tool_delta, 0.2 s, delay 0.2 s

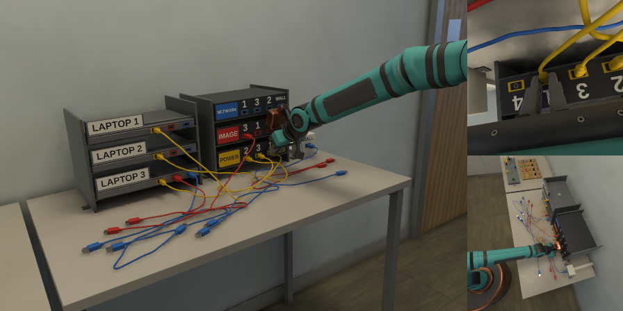R 123 404 1335, -40 65 64, -85 0 -53, 12. Camera 471, -1 30 96, 100 5 0

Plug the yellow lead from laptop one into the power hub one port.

R502500498500501500512
